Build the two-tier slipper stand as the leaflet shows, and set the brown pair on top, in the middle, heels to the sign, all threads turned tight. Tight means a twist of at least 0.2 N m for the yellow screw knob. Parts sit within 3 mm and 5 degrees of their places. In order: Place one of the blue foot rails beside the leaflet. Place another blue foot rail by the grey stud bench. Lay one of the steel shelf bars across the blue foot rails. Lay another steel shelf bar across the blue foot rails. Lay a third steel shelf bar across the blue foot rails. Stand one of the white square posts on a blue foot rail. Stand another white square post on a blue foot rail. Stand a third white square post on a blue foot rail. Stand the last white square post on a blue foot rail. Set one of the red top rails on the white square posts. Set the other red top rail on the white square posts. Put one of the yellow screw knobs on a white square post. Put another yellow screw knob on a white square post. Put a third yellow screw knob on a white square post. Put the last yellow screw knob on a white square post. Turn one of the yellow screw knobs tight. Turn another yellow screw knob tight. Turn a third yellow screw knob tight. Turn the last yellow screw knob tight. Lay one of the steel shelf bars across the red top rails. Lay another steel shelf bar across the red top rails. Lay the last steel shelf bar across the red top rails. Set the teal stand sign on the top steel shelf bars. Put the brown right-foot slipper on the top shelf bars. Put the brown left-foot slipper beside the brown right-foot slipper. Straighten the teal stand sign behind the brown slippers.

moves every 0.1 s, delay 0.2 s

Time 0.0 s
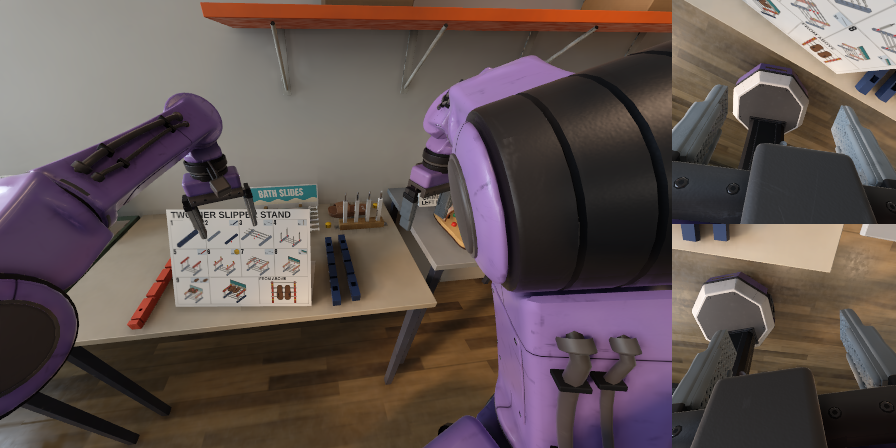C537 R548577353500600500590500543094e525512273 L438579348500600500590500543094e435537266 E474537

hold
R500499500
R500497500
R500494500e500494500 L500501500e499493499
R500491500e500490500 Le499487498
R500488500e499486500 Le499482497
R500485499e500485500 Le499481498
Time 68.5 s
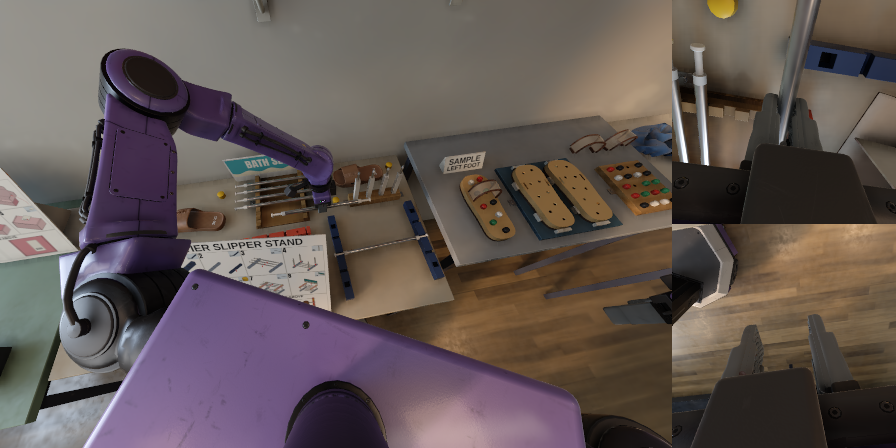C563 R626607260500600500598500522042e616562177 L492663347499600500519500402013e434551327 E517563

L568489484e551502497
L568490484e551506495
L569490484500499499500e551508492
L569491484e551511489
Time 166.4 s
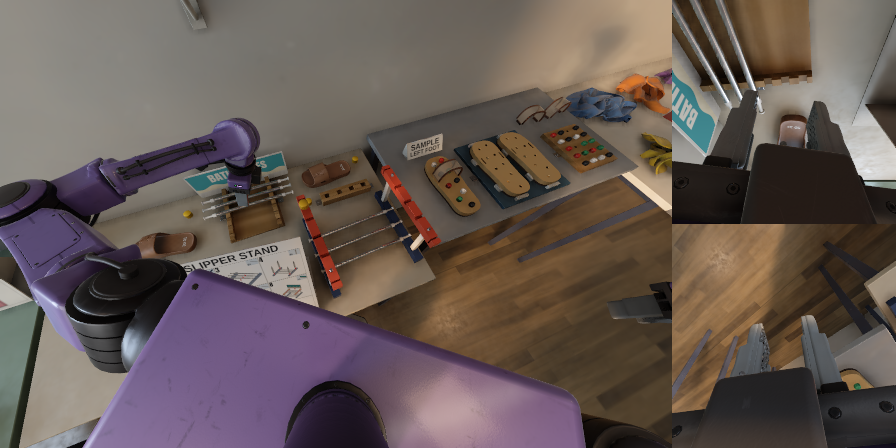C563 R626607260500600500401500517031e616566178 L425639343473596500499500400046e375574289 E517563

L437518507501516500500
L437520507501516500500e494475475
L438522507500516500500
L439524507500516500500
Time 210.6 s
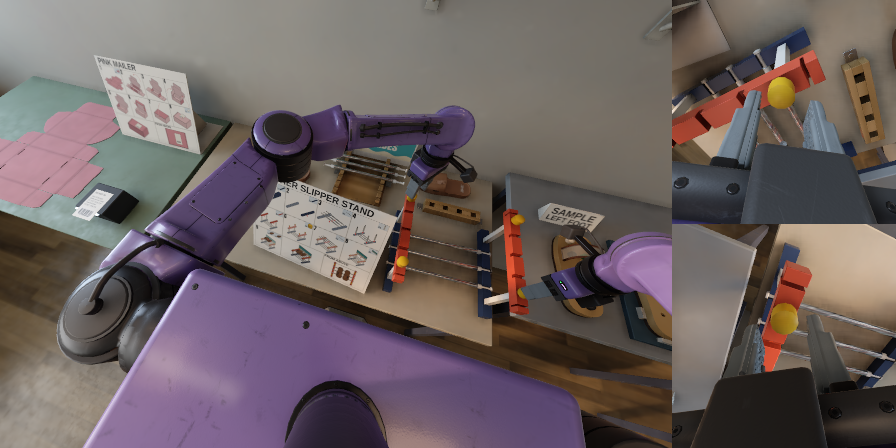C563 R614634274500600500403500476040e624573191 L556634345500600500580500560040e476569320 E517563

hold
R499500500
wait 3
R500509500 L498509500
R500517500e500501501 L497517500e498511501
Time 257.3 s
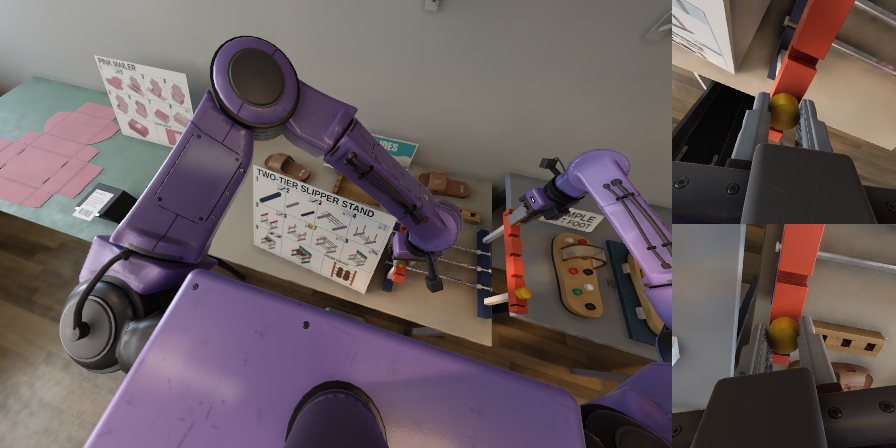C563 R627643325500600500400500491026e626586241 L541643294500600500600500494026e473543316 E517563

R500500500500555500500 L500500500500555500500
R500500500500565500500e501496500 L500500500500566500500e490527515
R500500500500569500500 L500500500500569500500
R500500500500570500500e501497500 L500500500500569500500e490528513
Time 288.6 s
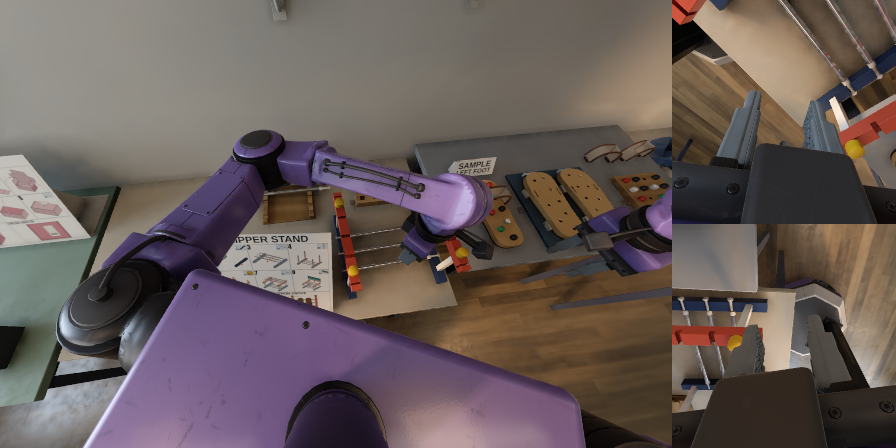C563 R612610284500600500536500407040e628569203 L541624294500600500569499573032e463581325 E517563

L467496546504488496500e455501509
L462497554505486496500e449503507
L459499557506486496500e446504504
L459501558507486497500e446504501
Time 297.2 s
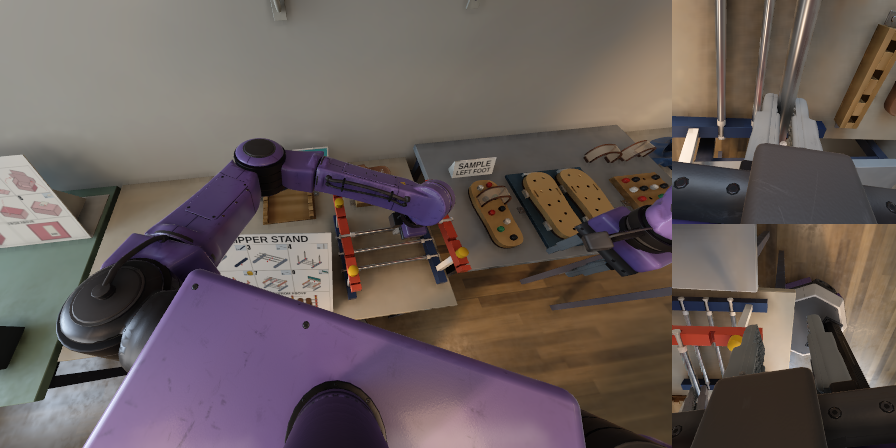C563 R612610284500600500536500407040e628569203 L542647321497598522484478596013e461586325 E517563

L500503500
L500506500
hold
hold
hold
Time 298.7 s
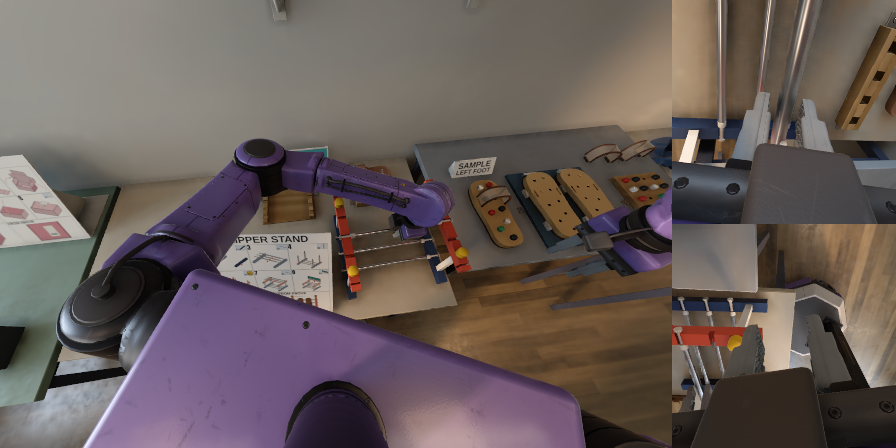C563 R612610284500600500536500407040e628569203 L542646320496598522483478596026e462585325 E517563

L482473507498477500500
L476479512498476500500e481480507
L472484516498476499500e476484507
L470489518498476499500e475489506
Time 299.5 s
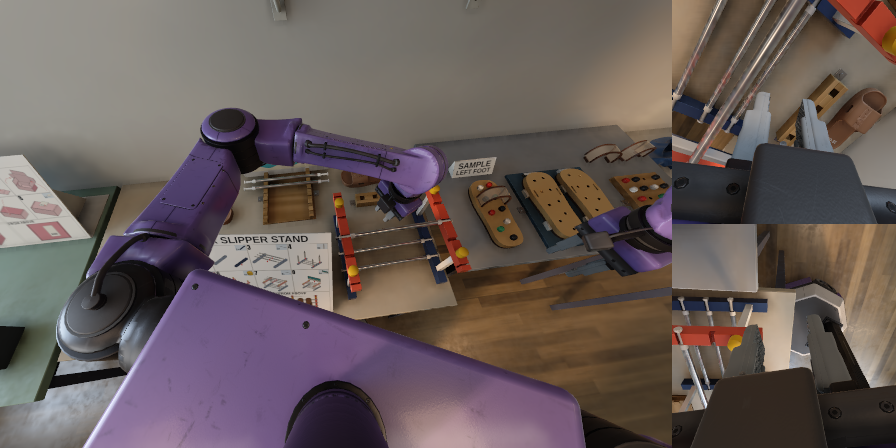C563 R612611284500600500536500407040e628569203 L527632327489598514437482576026e449572329 E517563

L470501520498476499500
L470502521499476499500e473498501
L470503520499476499500
L471503520499476499500
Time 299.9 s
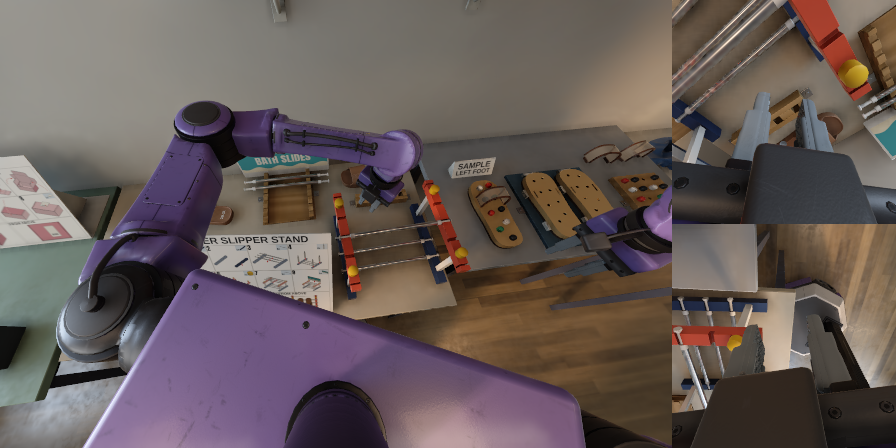C563 R612611284500600500536500407040e628569203 L517632334487599509418484555026e439570330 E517563

L471504520499476499500
L471505521500476499500
L471505521500476499500e475503497
L471506521500476499500e476504496
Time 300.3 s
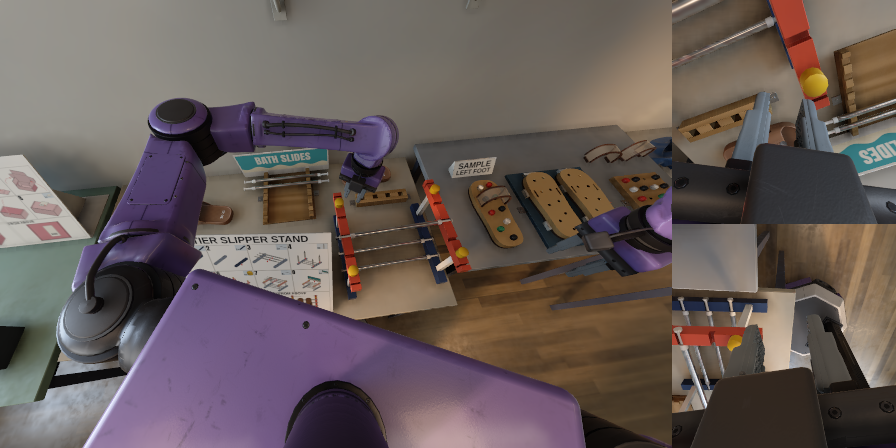C563 R613610284500600500536500407040e628569203 L507633341487599504406486530026e430569329 E517563

L472507521500477498500
L472508521500477498500
L472508520500476498500
L472509520500476499500
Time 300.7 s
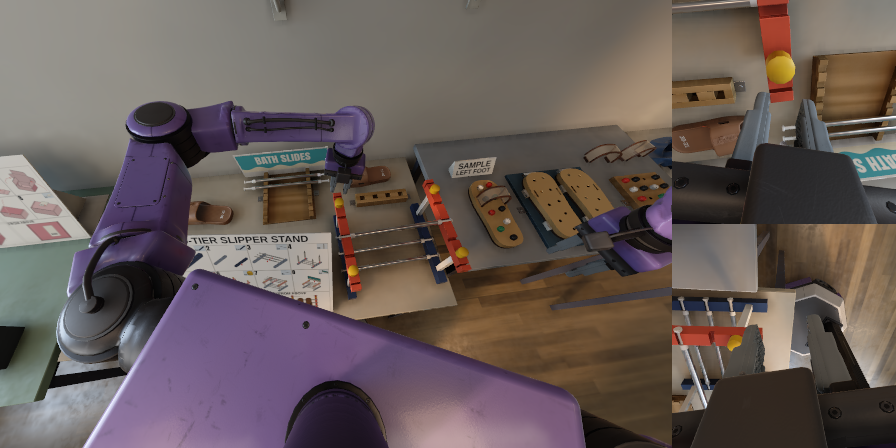C563 R612610284500600500536500407040e628569203 L497635348488599500401488502026e422570327 E517563

L472509521500476499500
L473510521500476499500
L473510521501476499500e484504494
L473511520501476498500e483507493
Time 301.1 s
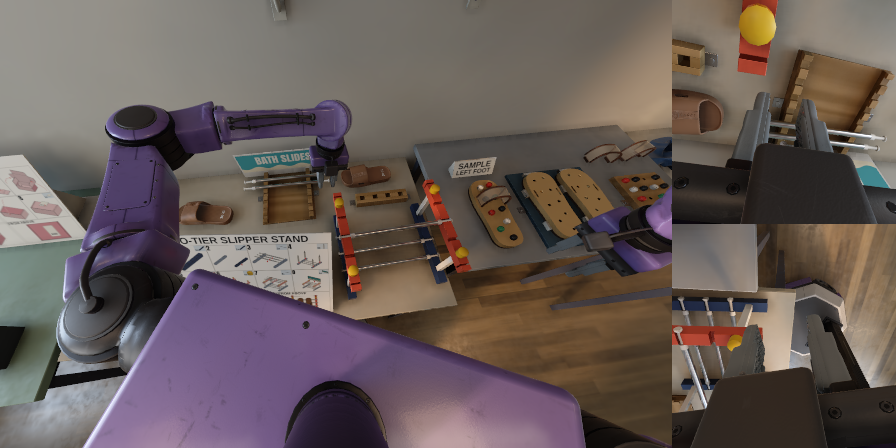C563 R612610284500600500536500407040e628569203 L488638355490599497404490474026e416570325 E517563

L473512520501476498500
L473512521501476499500
L473513521501477499500
L474513520501477499500
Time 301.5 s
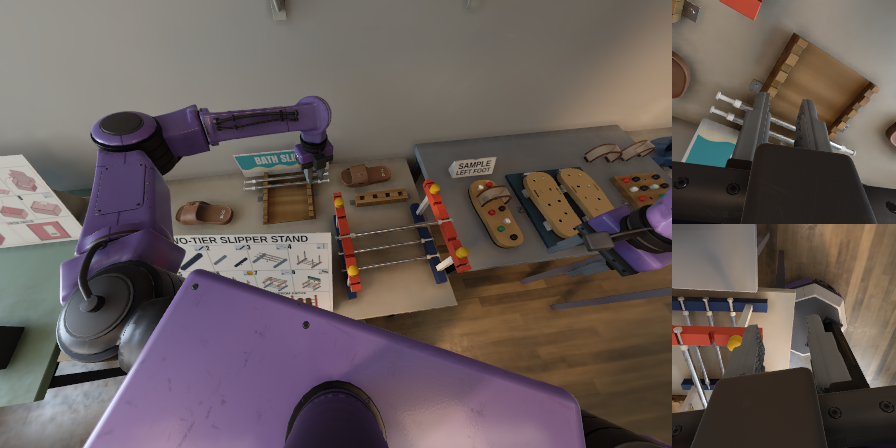C563 R612610284500600500536500407040e628569203 L479642362494600495415492447026e410572323 E517563

L474514520502476499500
L475515520502476499500e491507495
L475516520502476499500
L475517520501476499500
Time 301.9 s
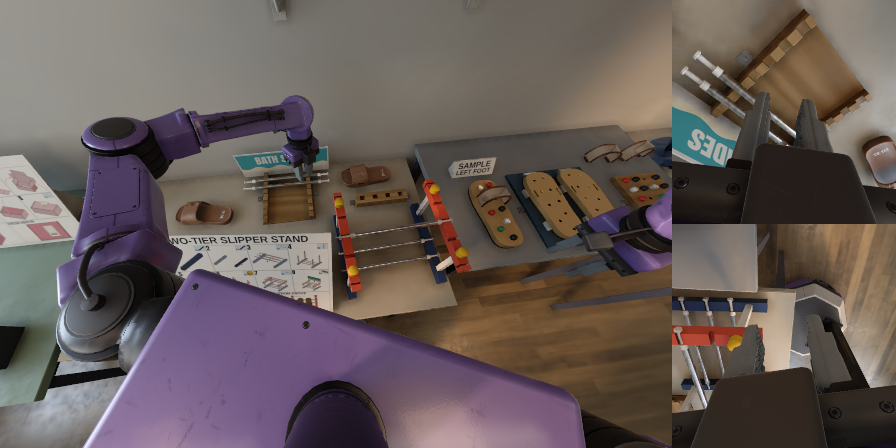C563 R612610284500600500536500407040e628569203 L470647369496600495433494426026e407573321 E517563

L476518520502476499500
L476520519502476499500
L477521518502476500500
L478522517502477500500
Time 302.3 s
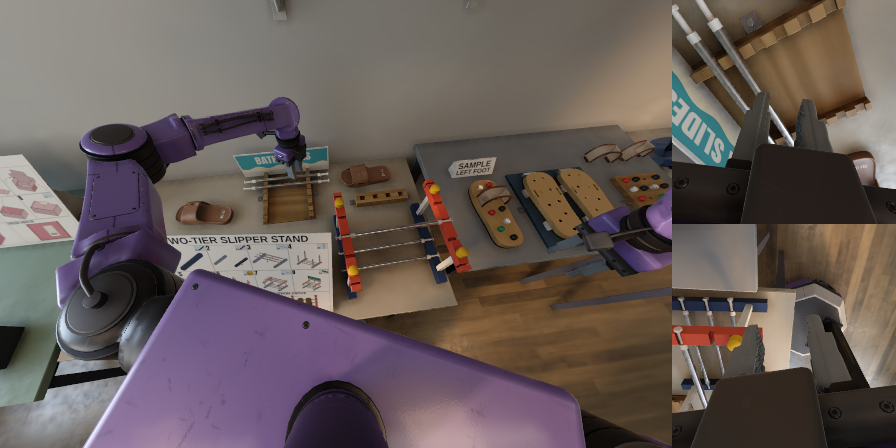C563 R613610284500600500536500407040e628569203 L461653376498600496457496410026e405575320 E517563

L479524516502477500500e501511499
L481526515502476500500
L484529513502476500500
L488532510502478500500
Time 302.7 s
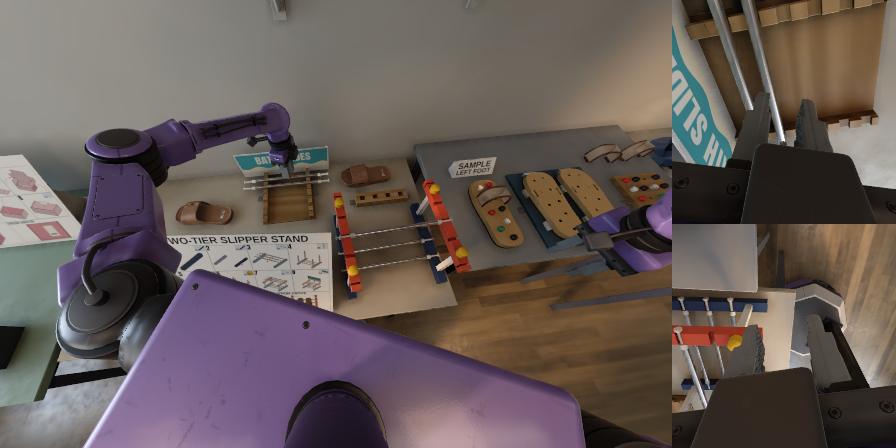C563 R612610284500600500536500407040e628569203 L454661382500600498484498401026e406579320 E517563

L492534506502482500500
L496528504501488500500
hold
hold
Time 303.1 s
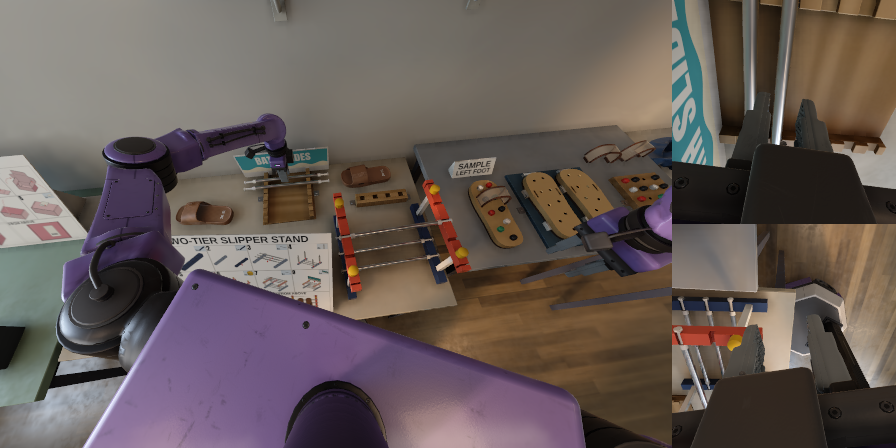C563 R612611284500600500536500407040e628569203 L450672385500600500509500400026e409583321 E517563

hold
L500500499
hold
L500502500
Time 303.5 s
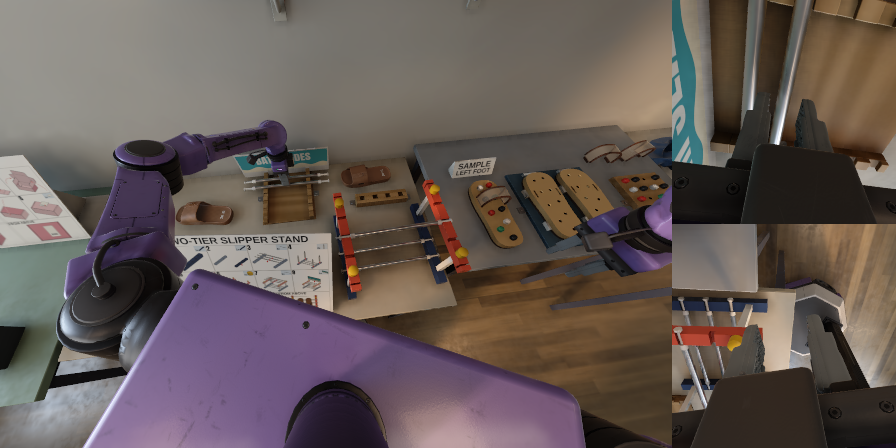C563 R612611284500600500536500407040e628569203 L450675386500600500512500401026e410584321 E517563

L500510500
L500518500
L500523500e507514499
L500521500
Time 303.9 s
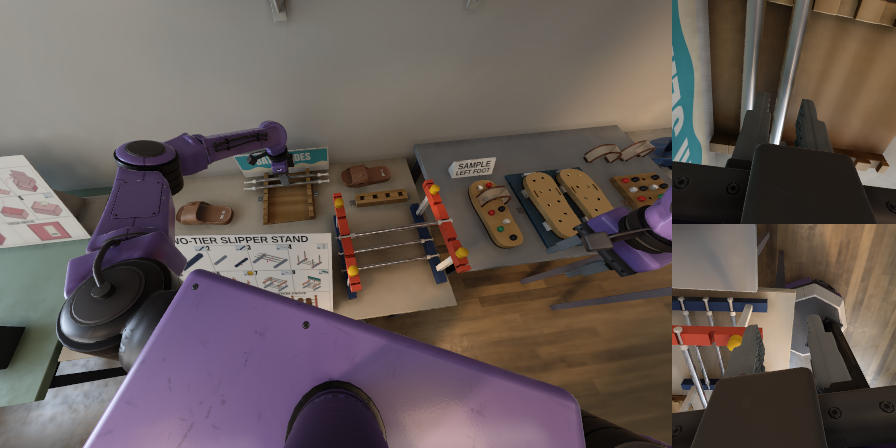C563 R612610284500600500536500407040e628569203 L449676386500600500512500401026e411585322 E517563

L499515500501499500500
hold
hold
L500500500500500500500
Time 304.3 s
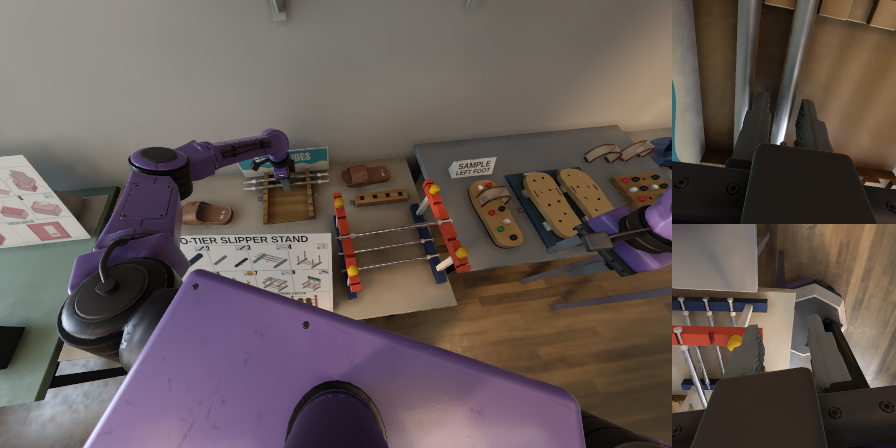C563 R612610284500600500536500407040e628569203 L449683386500600500513500401026e412588321 E517563

hold
hold
hold
L500500499500500500474
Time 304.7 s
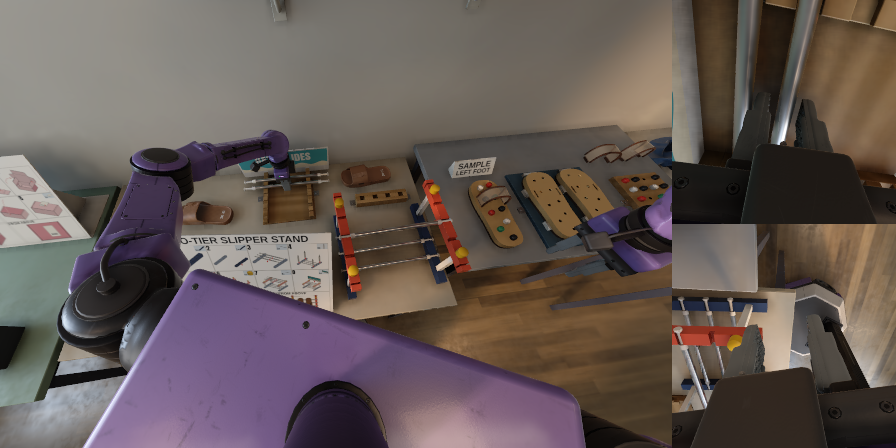C563 R612610284500600500536500407040e628569203 L449683386500600500513500401026e412588322 E517563

hold
hold
hold
L500494500
L500483500
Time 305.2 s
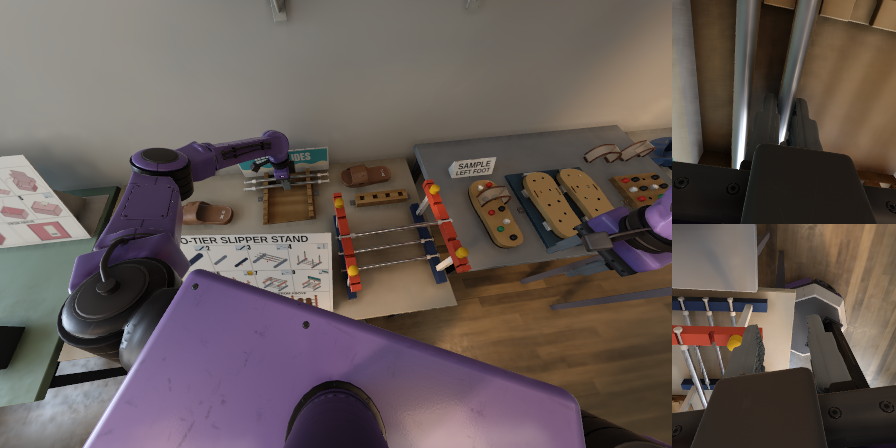C563 R612610284500600500536500407040e628569203 L449683386500600500513500401013e412588322 E517563

L505469498
L512457494
L523452488
L533452483e493480500
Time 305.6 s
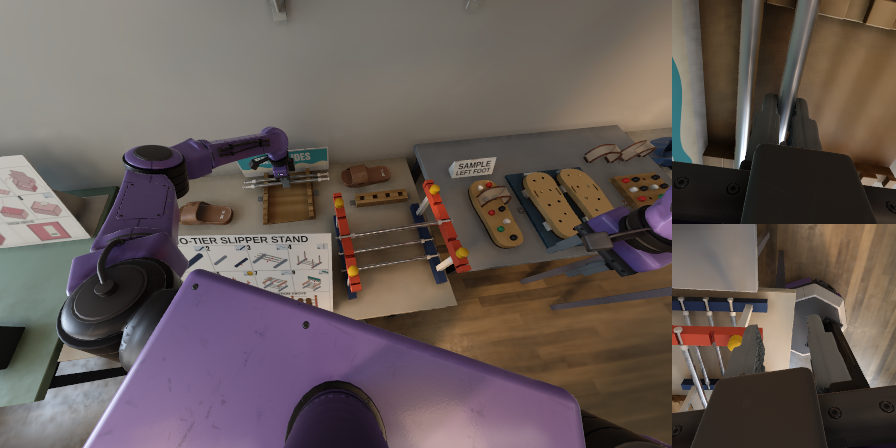C563 R613610284500600500536500407040e628569203 L450677385500600500513500401013e409584321 E517563

L542456479
L547460477
L550463475499499500500
L552466474e515487508
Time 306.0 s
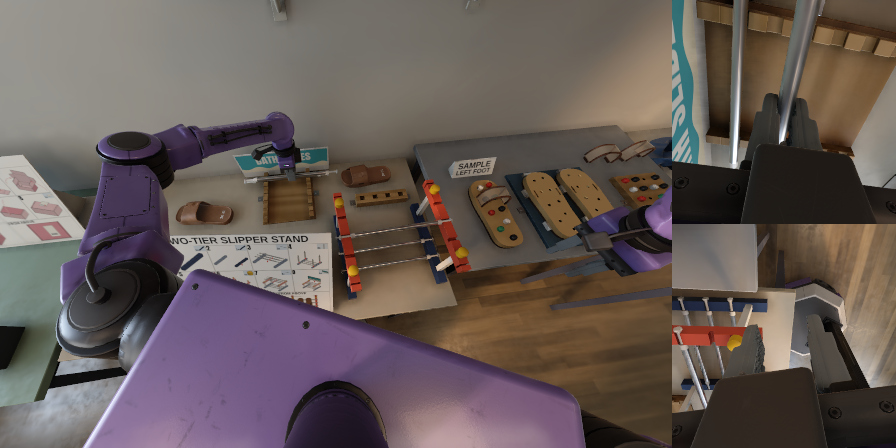C563 R613610284500600500536500407040e628569203 L462661380500600501513501401013e408577322 E517563

L554469473
L554471473
L555473473
L555475472e531486510
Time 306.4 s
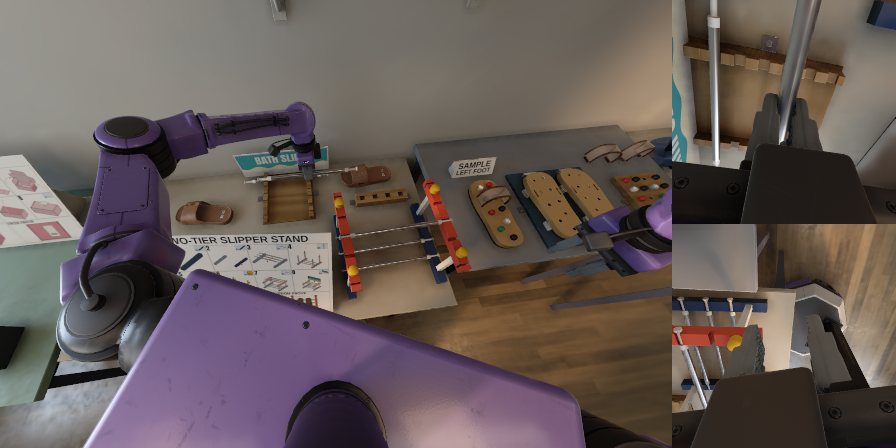C563 R612610284500600500536500407040e628569203 L479649371500600500514500401013e414571325 E517563

L556477472500499500500e533490509
L556477472
L556479471
L556479471e542489505
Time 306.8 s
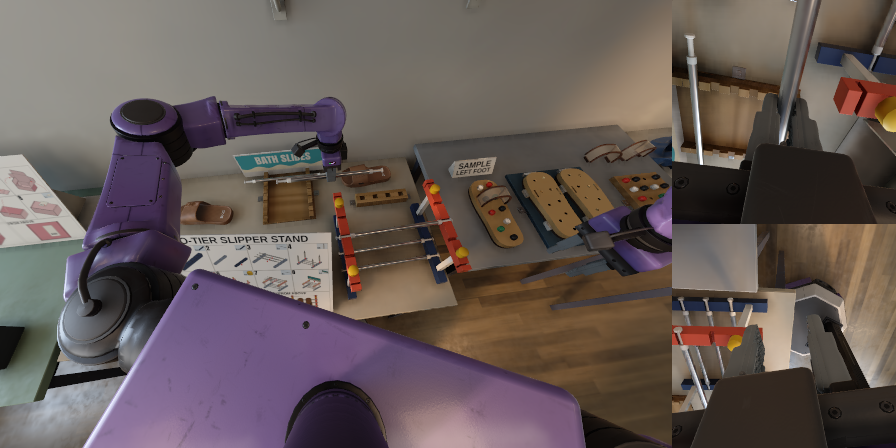C563 R612610284500600500536500407040e628569203 L498641361500600500514500401013e425567328 E517563

L557481471
L558482472500499499500
L558483471e547490497
L557484471e550494495
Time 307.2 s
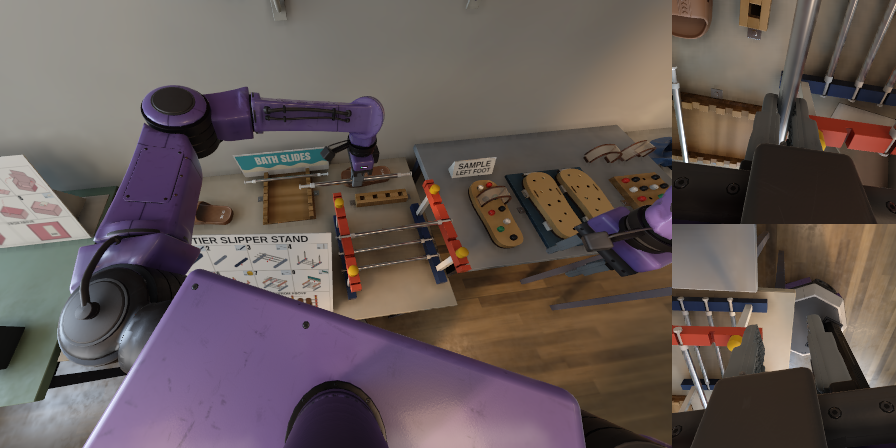C563 R612610284500600500536500407040e628569203 L518634351499600500515500401013e441563329 E517563

L557485471e551496492
L558486471e553496488
L559490470500499500500e555498483
L559493470e556499478
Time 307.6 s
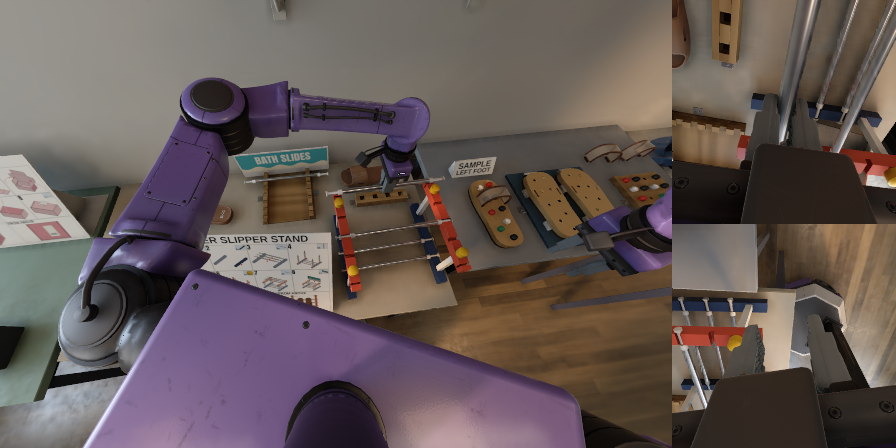C563 R612610284500600500536500407040e628569203 L538628342500600500516500401013e458561327 E517563

L554498473e551504477
L544505478e541509479
L530508485
L516507492
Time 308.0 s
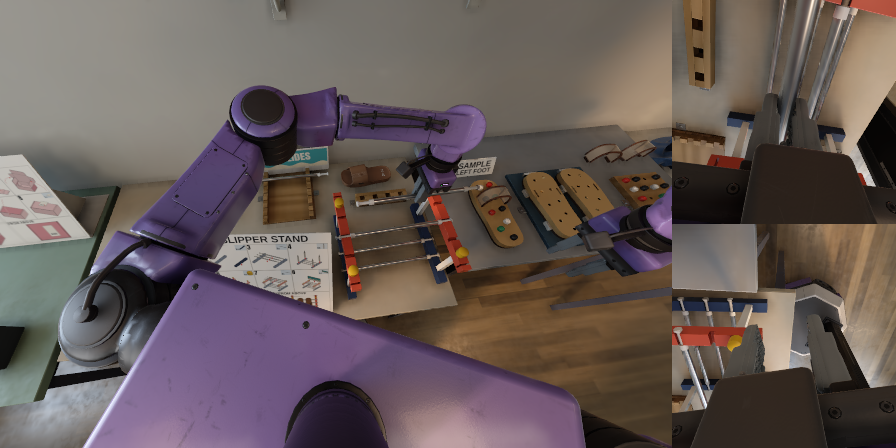C563 R612610284500600500536500407040e628569203 L559627331499600500517500401013e476562319 E517563

hold
hold
hold
hold
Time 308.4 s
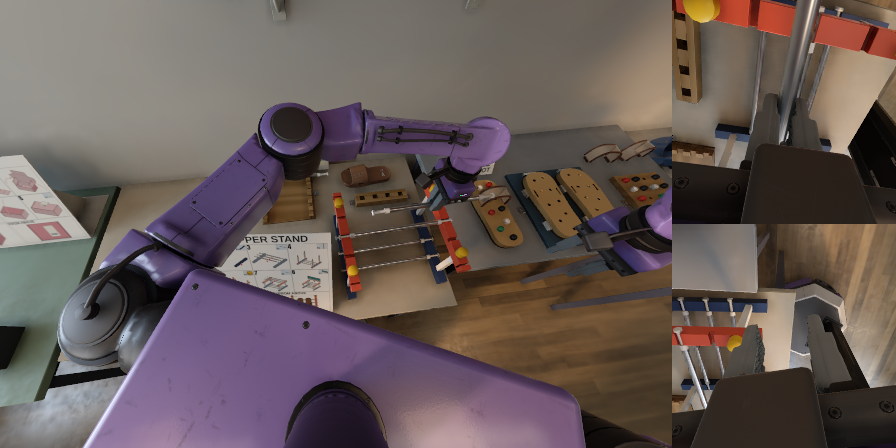C563 R612610284500600500536500407040e628569203 L563629329500600500517500401013e481563317 E517563

L485503504
L470506508
L455512513
L447518515e451502523
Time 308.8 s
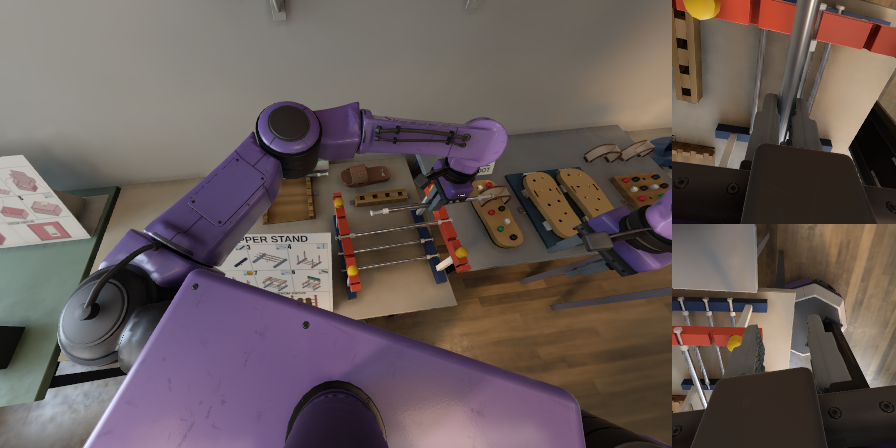C563 R612610284500600500536500407040e628569203 L559630330500600500516500401013e476563320 E517563

L449525513e453508519
L457530511e461512514
L473531506e477514508
L487528503e490515504
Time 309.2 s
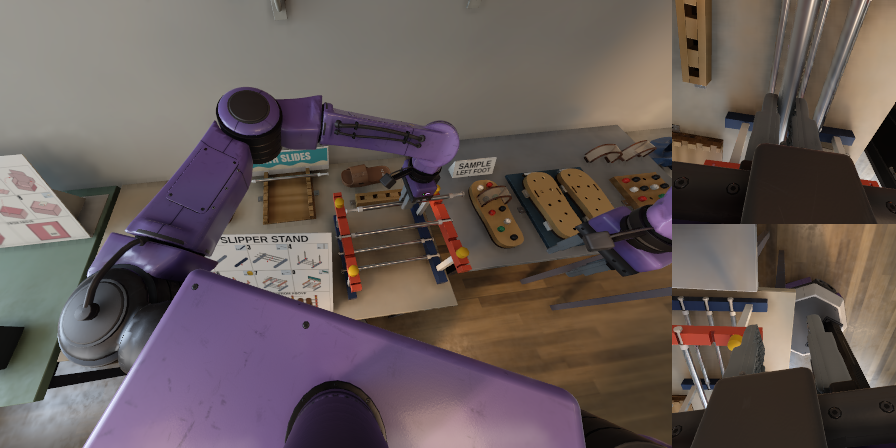C563 R613609284500600500536500407040e629569203 L543636334500600500517500401013e461563326 E517563

L495524501
L498518501
L499510500
hold
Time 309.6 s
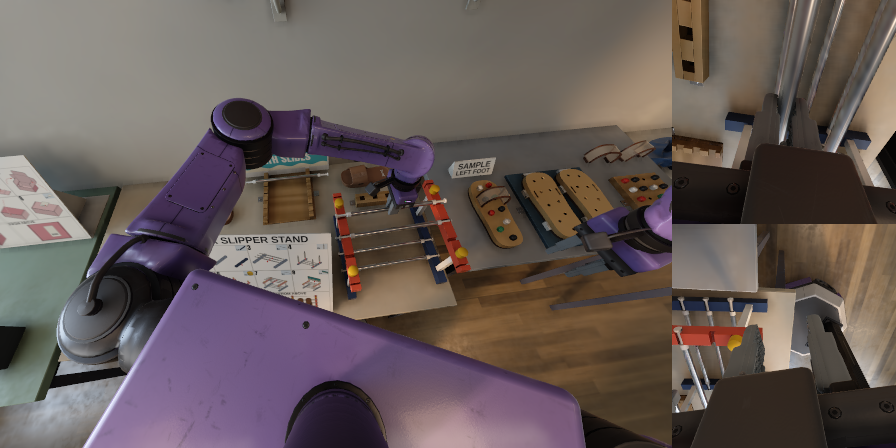C563 R612611284500600500536500407040e628569203 L539646336500600500516500401013e459569327 E517563

L500502500
hold
hold
hold
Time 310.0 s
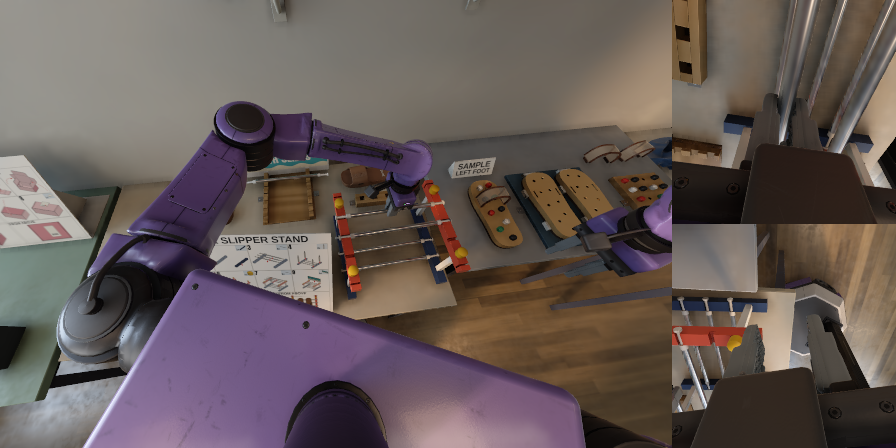C563 R612611284500600500536500407040e628569203 L539648335499600500517500401013e459570327 E517563

L500503501
L500506501
L500506501
hold
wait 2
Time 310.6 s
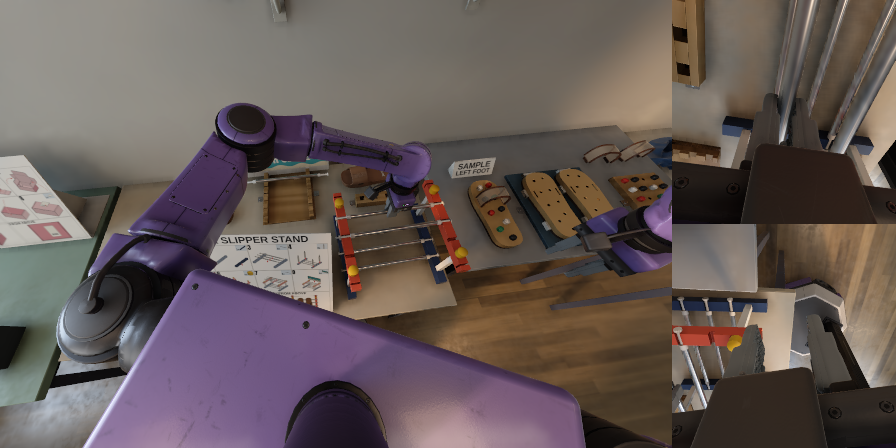C563 R612611284500600500536500407040e628569203 L539649335500600500517500401013e459571327 E517563

L500501501500500500513
hold
hold
hold
L499493499
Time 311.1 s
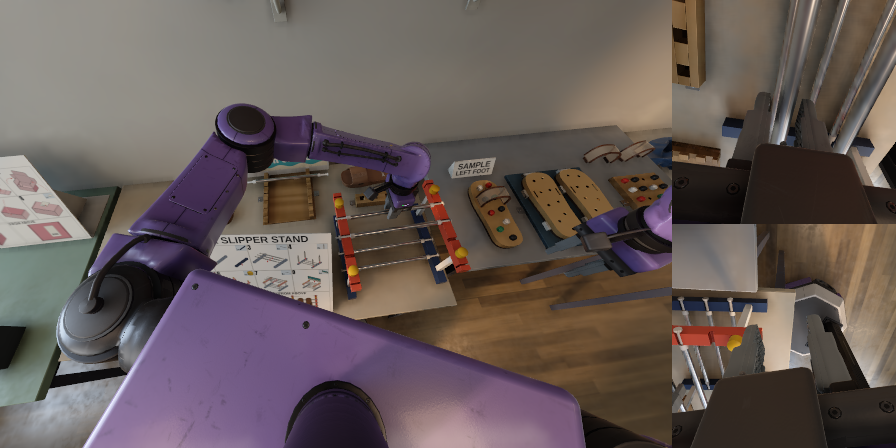C563 R612611284500600500536500407040e628569203 L539650336500600500517500401026e459571327 E517563

L499483500501501500500
L495477510502501500500
L487479527504501501500e488489502
L478486544505500501500e483497504
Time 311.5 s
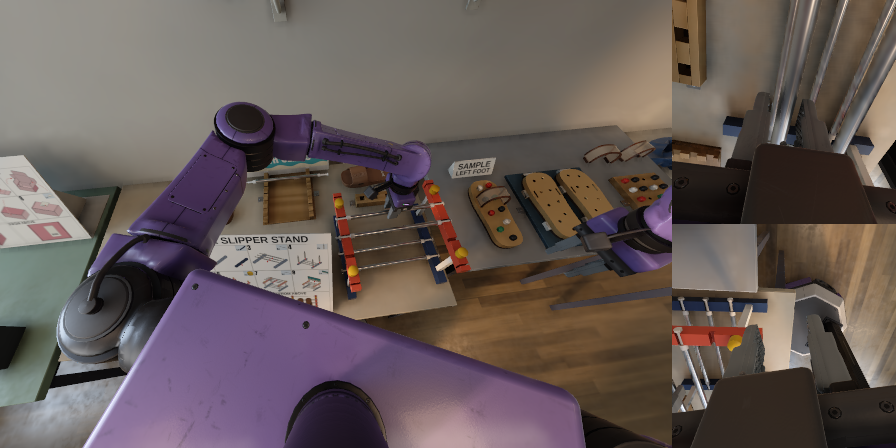C563 R612611284500600500536500407040e628569203 L539645336500600501516501401026e458568327 E517563

L470495554506500501500
L465502557507500501500
L460509555507500501500e475506504
L458511552507501501497e472508503
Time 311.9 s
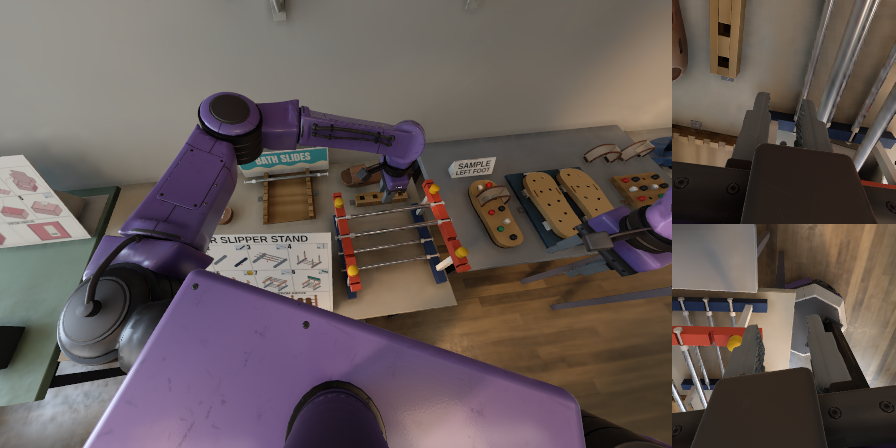C563 R612611284500600500536500407040e628569203 L532642350499600506516506401026e451567329 E517563

L455513549508501501497e471510503
L452514546508501501500e470507502
L448516542508500502500e467506501
L445517537507500502500e465508498
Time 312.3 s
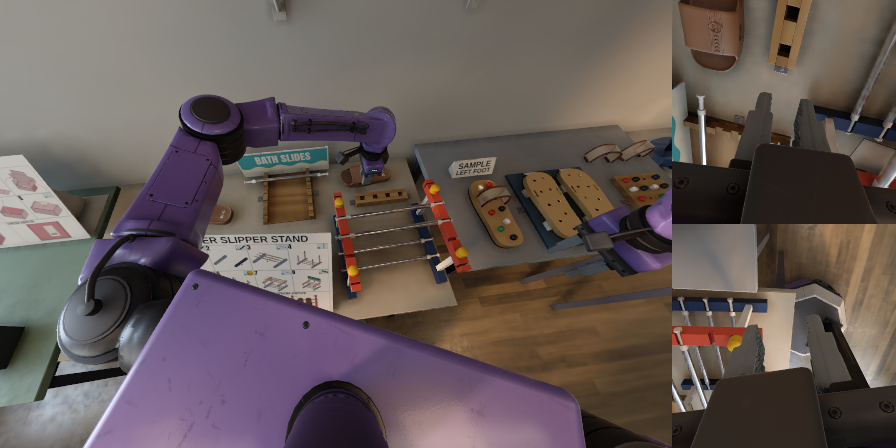C563 R612610284500600500536500407040e628569203 L517645368498599515515515402023e441569330 E517563

L443519532507500501500
L441519527508501501500
L439520523508501501500
L439520518508501501500e458506490
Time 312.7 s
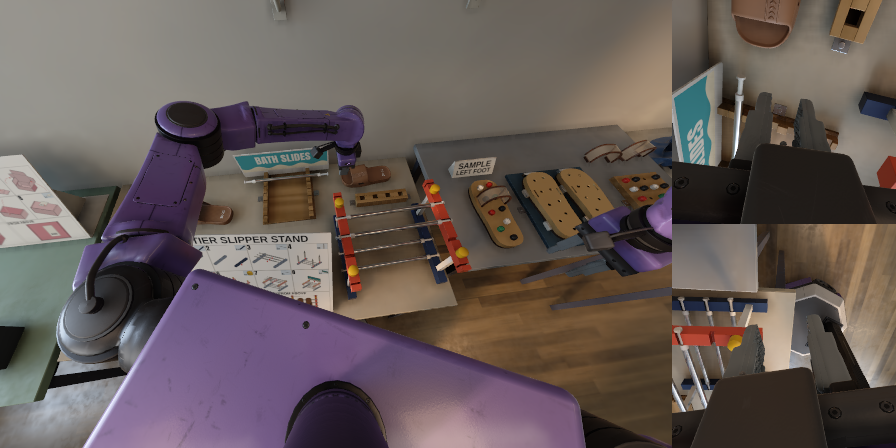C563 R612610284500600500536500407040e628569203 L498651381497597523514523404023e429572329 E517563

L438521514507500501500e457510487
L437522510507500501500
L437523508507501501500
L438524505507501501500
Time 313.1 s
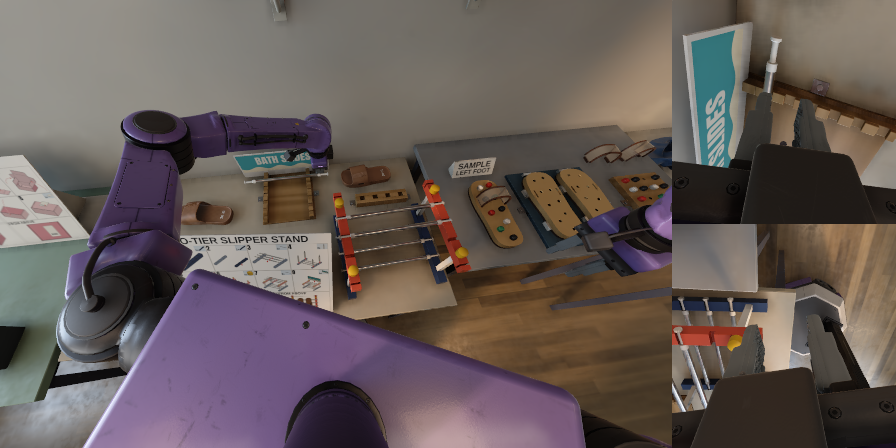C563 R612610284500600500536500407040e628569203 L475660388496594533513533407023e414574325 E517563

L440526503507501501500
L449528504507500501500e474511484
L463531507505500501500e488514491
L478527508503500501500
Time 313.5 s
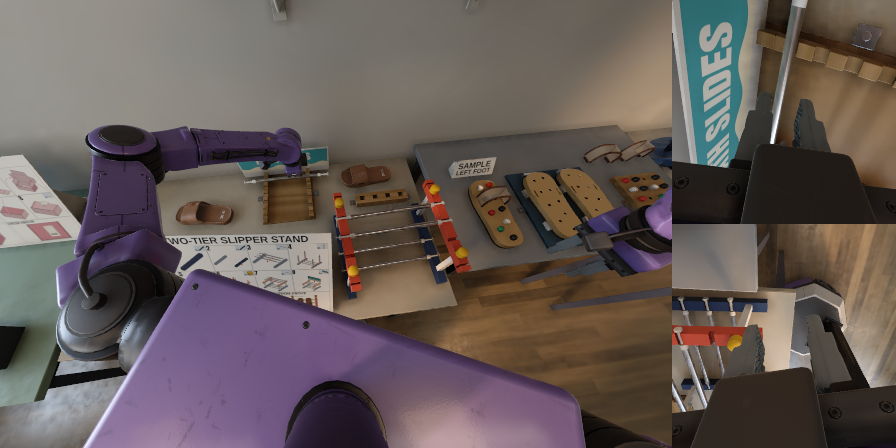C563 R613610284500600500536500407040e628569203 L456667389495592540512540409023e402576319 E517563

L490516506
hold
hold
hold
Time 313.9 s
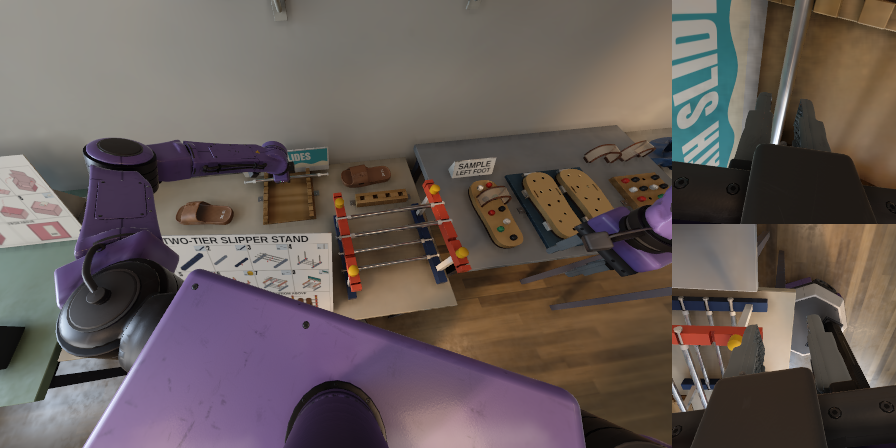C563 R612610284500600500536500407040e628569203 L449675391495590543511543411023e402580318 E517563

hold
L500508504
L499517509
L499522510
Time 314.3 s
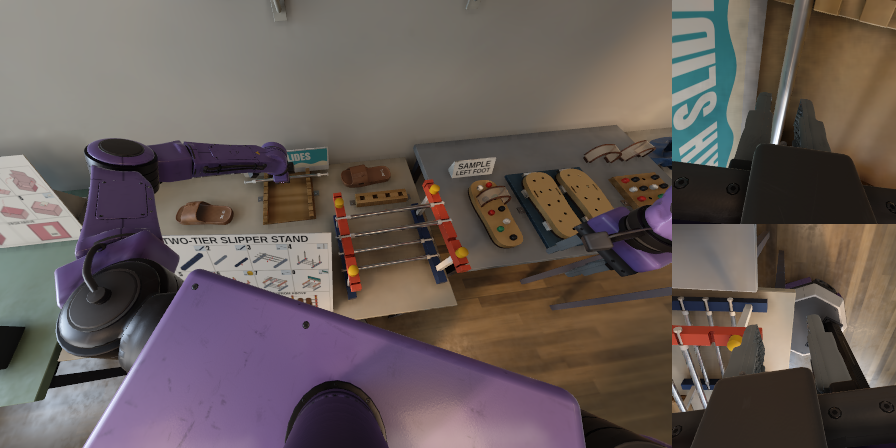C563 R613610284500600500536500407040e628569203 L449675392495590543511543411023e402580318 E517563

L499520509
L499513506
hold
hold
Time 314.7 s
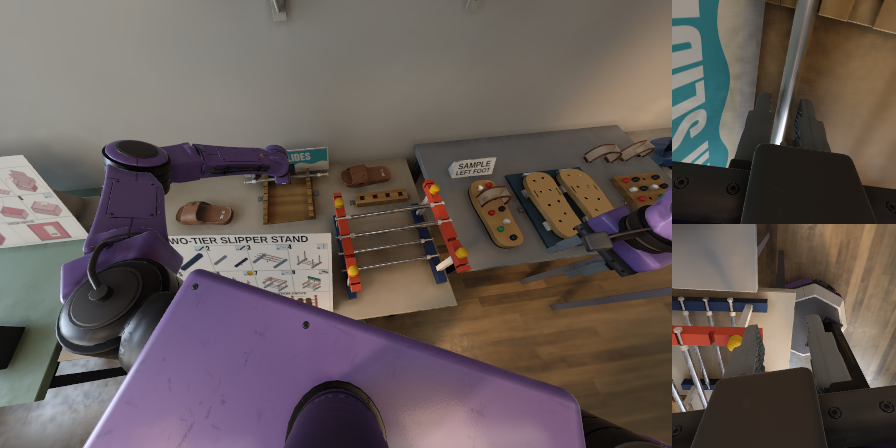C563 R612610284500600500536500407040e628569203 L448682395495590543512543411023e407583320 E517563

hold
L500499500500500500477
hold
hold
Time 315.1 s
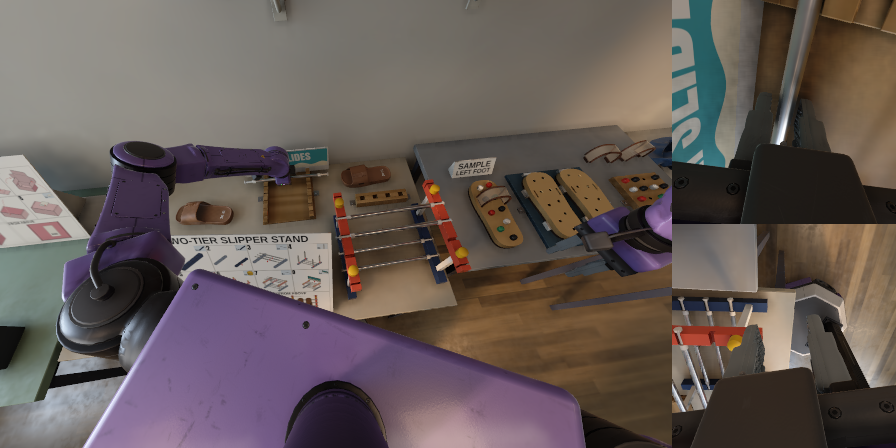C563 R613610284500600500536500407040e628569203 L448683395495590543511543411021e407583320 E517563

hold
L500498501
L500488500
L502475499
L510462493e486484495
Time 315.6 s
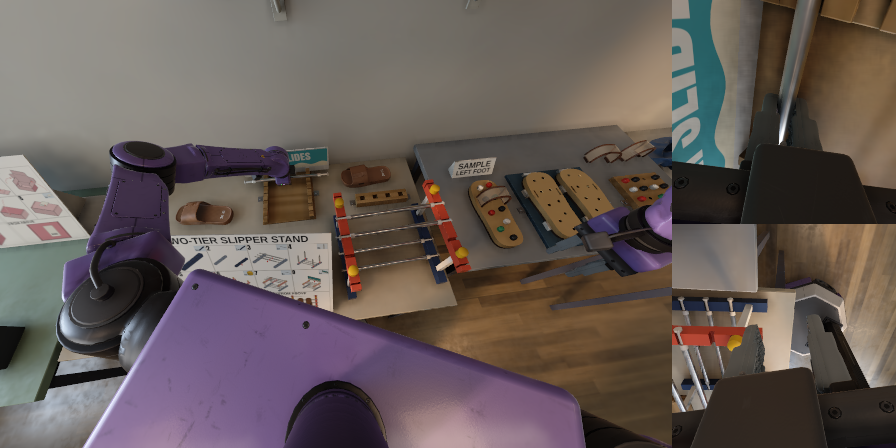C563 R613610284500600500536500407040e628569203 L448683395495590543511543410013e407583320 E517563

L520452487499500500500e488482496
L532450480e491481497
L541453474497499500500e499481501
L547459469497499500500e506482505
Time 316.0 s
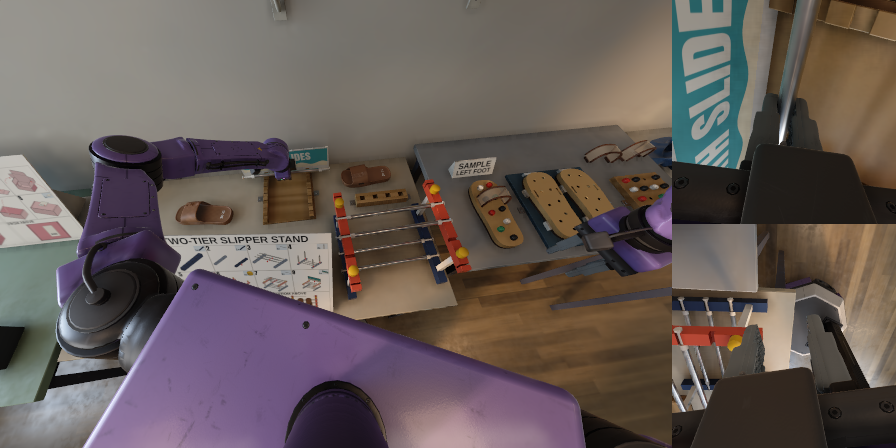C563 R613610284500600500536500407040e629569203 L452669392495590543512543410013e403577319 E517563

L551462467497499500500e511484507
L552467466497500500500
L554469465496500499500
L555471464496500499500
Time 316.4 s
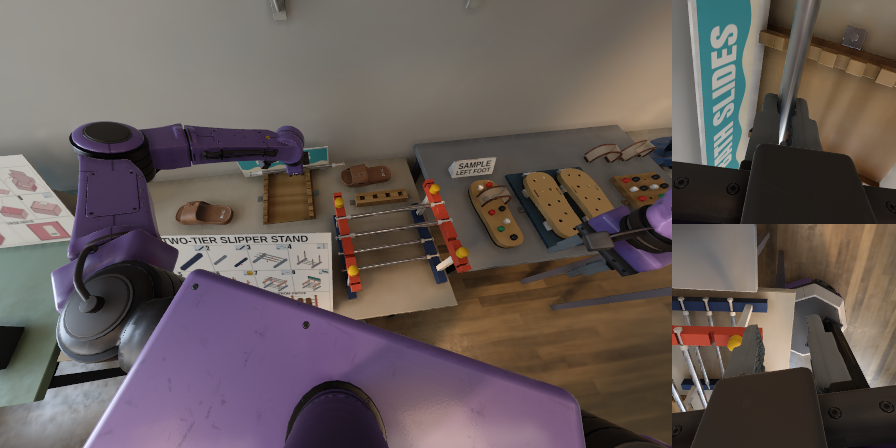C563 R612610284500600500536500407040e628569203 L470654381495592540513540409013e405571321 E517563

L556473463496500500500e531485513
L556475463497499500500e536488513
L557477463497499500500e539488512
L556477464497500499500e541486510
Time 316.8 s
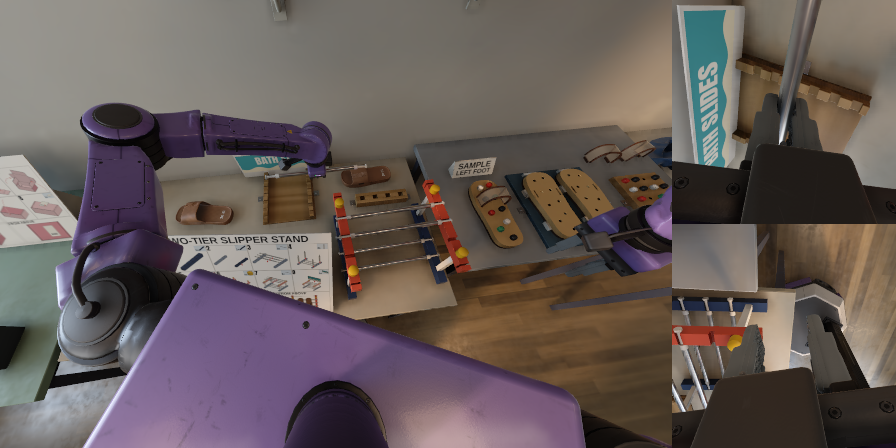C563 R612610284500600500536500407040e628569203 L487645370495593536513537408013e416566325 E517563

L557478463496500499500e544485508
L557480463496500499500e548486506
L557481462496499500500e551489504
L558482462497500500500e552488500
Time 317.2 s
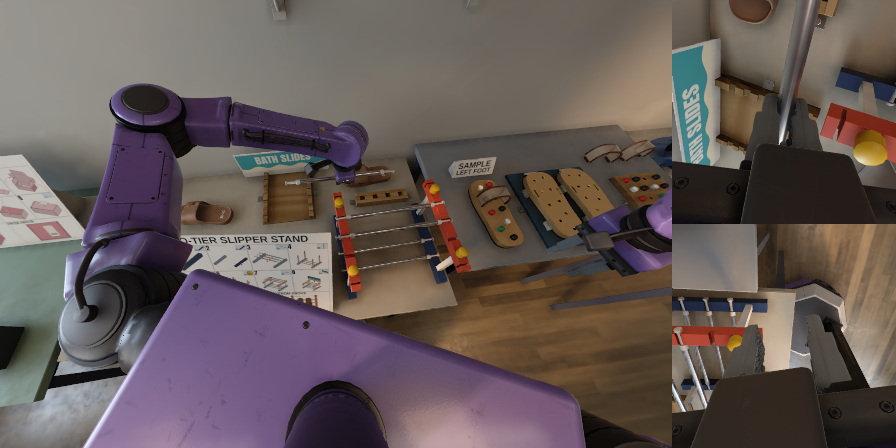C563 R612610284500600500536500407040e628569203 L506637358495594533514533407013e431561328 E517563

L558483462497500499500e553490497
L558484462497500499500e554490493
L558485462496499499500e554493490
L558486462e553497487
